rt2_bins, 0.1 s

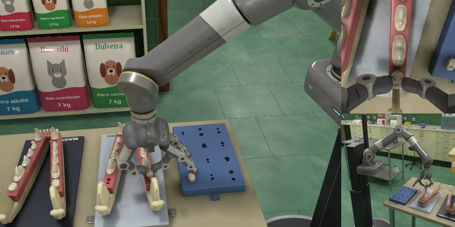R 646 37 1039, -2 0 -100, -100 -1 2, 11, tips 0 -20 158, 30 110 168, 0 15 160, -30 110 168. Base. Camera 762 763 1754, -19 -79 -59, -97 25 -2

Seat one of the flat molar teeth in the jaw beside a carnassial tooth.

0 128 128 126 128 128 128 255 128 128 128 128 128 128 128 128 128 128 128 128 128 128 128
